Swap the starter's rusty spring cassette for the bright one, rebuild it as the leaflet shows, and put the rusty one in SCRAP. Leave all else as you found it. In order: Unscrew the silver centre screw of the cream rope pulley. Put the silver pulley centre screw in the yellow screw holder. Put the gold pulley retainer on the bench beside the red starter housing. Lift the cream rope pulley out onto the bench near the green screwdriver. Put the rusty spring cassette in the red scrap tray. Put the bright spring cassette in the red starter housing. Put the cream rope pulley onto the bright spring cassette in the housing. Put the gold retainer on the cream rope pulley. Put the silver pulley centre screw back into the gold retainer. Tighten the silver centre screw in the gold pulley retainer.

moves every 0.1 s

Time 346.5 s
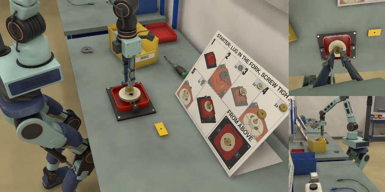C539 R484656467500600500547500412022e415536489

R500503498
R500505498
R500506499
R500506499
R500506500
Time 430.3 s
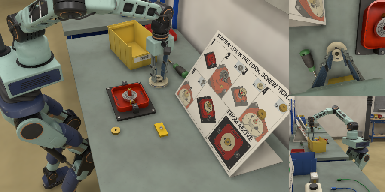C539 R513674498500600500414500449034e445575451

hold
R500500500500500500494
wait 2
R500493500
R500484500
R500474500
R499466498
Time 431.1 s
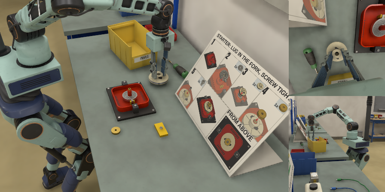C539 R513668498500600500414500449034e443572452

R492463491e482484497
R483465481e473483490
R474477472e466485484
R468489466e462487481
R465497464e460490481
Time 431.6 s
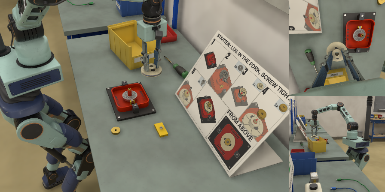C539 R503654487501600500414501449034e427564446

R466498464e460492483
R467498465e461494486
R470499467e463496488
R476502473e472498491
R482505480e480500493
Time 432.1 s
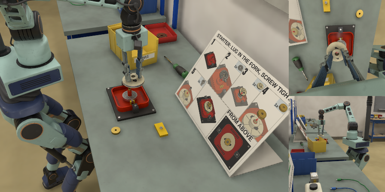C539 R486653469500600500414501449034e407561438

R490508489e490502495
R496508496
R499505499
hold
hold
